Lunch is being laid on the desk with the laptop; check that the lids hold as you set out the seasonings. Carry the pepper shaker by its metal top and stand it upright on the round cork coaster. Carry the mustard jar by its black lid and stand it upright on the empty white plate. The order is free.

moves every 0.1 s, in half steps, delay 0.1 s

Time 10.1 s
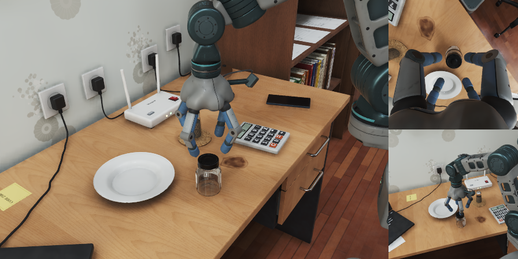C531 R503611425500600500440500420074t500454657i546500657m500546657r454500657e569516425

hold
R500500500
hold
hold
R501510502
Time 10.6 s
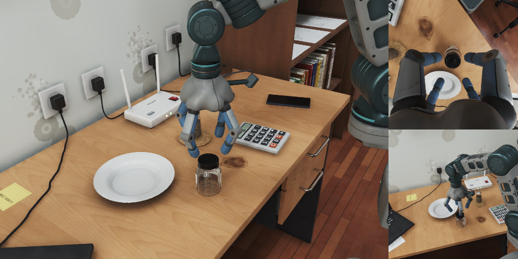C531 R503611425500600500440500420074t500454657i546500657m500546657r454500657e569516425

R501522502i499500500m500499500r501500500
R501534502t500504499i494500499m500494499r506500499
R501542502t500504500i495500500m500495500r504500500
R501542502t500500501i499500500m500499500r501500500
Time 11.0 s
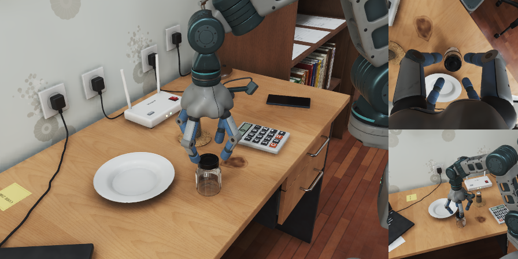C531 R504617425500600500440500420067t500456657i543500657m500543657r457500657e567517425

R501534502t500504500i494500499m500494499r506500499
R500526500t500504500i496500500m500496500r504500500
R500518500t500505500
R500510500t500505499i493500499m500493499r507500499
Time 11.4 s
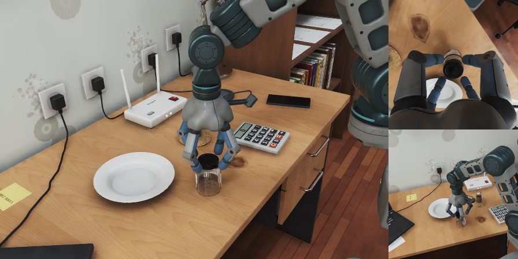C531 R503623425500600500440500420059t500460657i538500657m500539657r461500657e564519426

Rt500501500i501500500m500500501r499500500
Rt500505498i492500498m500492498r507500498
Rt500504501i497500501m500497501r502500501
Rt500509501i497500501r507500501
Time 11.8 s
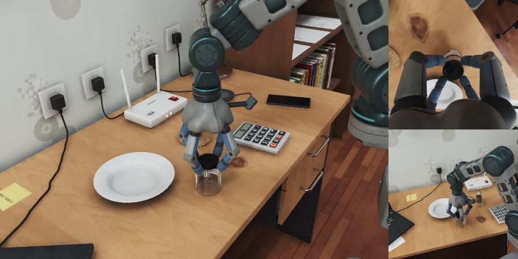C531 R504624425500600500440500420052t500464656i535500656m500534657r465500656e564519426

Rt500502501i503500501m500501501r501500501
Rt500498500m500502500r503500501
Rt500505498i491500498m500491497r506500498
R500502500t500512495i482500494m500482493r515500494
R500500500t500517493i475500490m500476490r521500490
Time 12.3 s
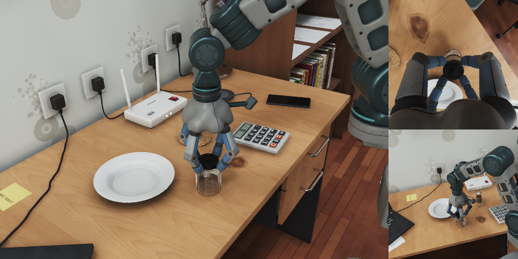C531 R504624425500600500440500420049t500466657i535500657m500534657r468500657e564519426

R500494500t500515494i478500491
R500486500r520500491
R500478500
R500472500
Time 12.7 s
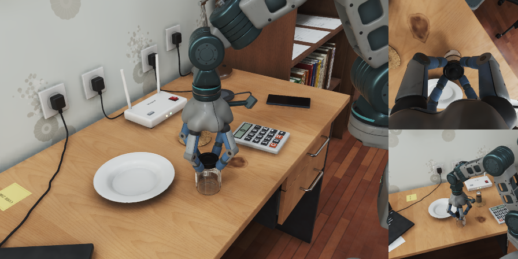C531 R504622425500600500440500420044t500468656i533500657m500532657r470500656e565518426

R498474501
R500480500
R500488500
hold
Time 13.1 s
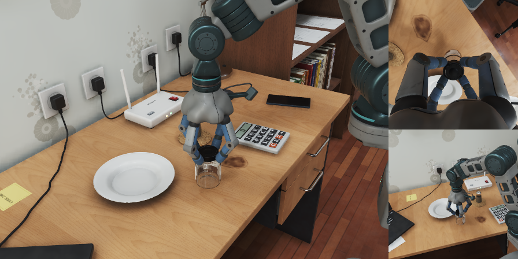C531 R503618425500600500440500420044t500468656i533500657m500532657r470500656e566517426

hold
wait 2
R494486501
R484474504
R454472507
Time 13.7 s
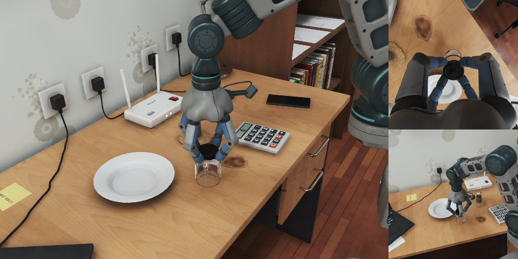C531 R502615426500600500440500420044t500468656i533500657m500532657r470500656e567517426

R426478513
R401490517i477500490
R392496517
R388500519
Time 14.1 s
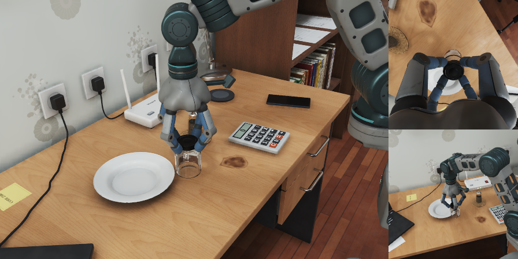C531 R486612429501600500440500420044t500468656i533500657m500532657r470500656e552526426

R390502518
R406514514
R423524512
R440532510e446596487
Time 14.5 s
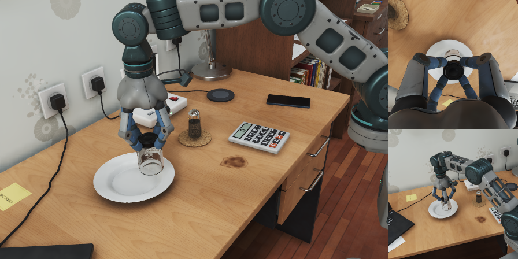C531 R467613432501600500440501420044t500468656i533500657m500532657r470500656e538541426

R461538507
R480538501
R491528500
R496516500
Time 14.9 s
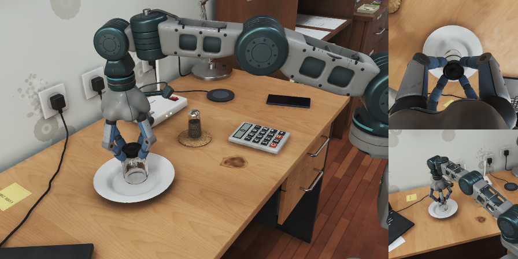C531 R459620433501600500440500420044t500468656i533500657m500532657r470500656e530557424

R497508499
hold
hold
hold
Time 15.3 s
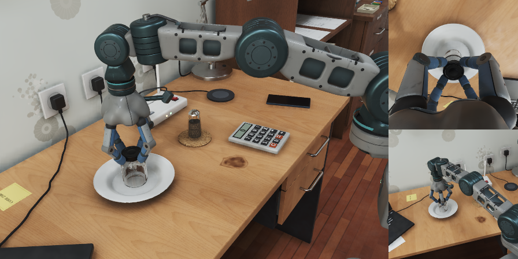C531 R458622434500600500440500420044t500468656i532500657m500532657r470500656e530558424

Ri477501490m499478491r519501492
Ri477501490m499478490r519501492
Ri477501490m499478490r519501492
Ri477501490m499478490r519501492
R500500500i477501490m499478491r519501492
Ri477501490m499478491r519501492
Ri477501490m499478491r519501492
Ri477501490m499478491r519501492
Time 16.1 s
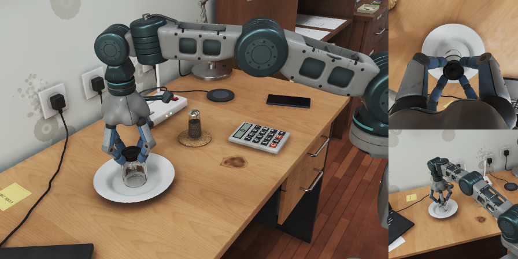C531 R458622433500600500440500420044t500468656i532500657m500532657r470500656e530557424

Ri477501490m498478491r519501492
Ri477501490m498478490r519501492
R500500500i477501490m498478490r519501492
Ri477501490m498478491r519501492
Ri477501490m498478491r519501492
Rt500508497i487501495m499487495r511501496
Rt500501500i499500500m500499500r501500500
Rt500498500i502500500m500502500r498500500
Rt500496500i504500500m500504500r496500500
Rt500495500i505500500m500505500r493500500
Rt500494500i506500500m500506500r493500500
Ri504500500
